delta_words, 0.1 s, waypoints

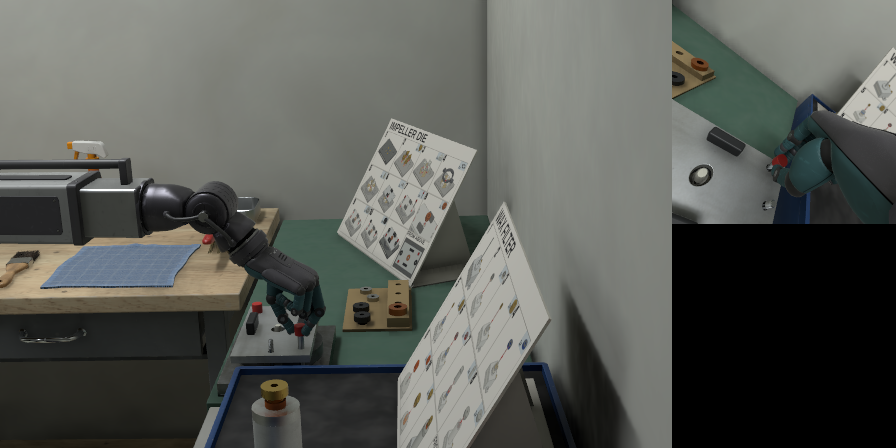R -83 571 1401, 4 100 2, 99 -3 -15, 10, tips 14 35 122, 23 60 122, 6 60 122, -8 28 64, -17 31 56. Base. Camera 1573, -1 28 96, 100 4 0

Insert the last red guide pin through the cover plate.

R down 2 tipnear 1 close 10t501513496i499495499m500491496r500500500l501500500 B500500500
